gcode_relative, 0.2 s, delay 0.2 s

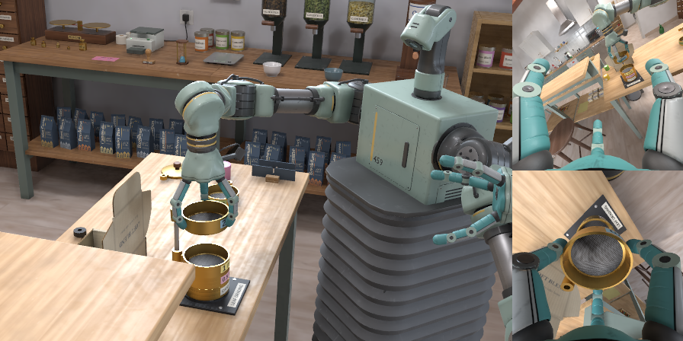R 569 -3 192, -4 3 -100, 36 93 2, 93, tips 0 -56 147, 47 27 147, -46 27 147. L 269 339 344, 80 -60 -7, -60 -80 -4, 142, tips 0 82 147, 71 -41 147, -71 -41 147. Base. Camera 1004 1058 801, -42 -81 -40, -90 44 4

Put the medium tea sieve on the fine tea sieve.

T1 G91 G1 X0.2 Y0.3 Z-3.5 A0.0 B0.0 C0.0 S78.4
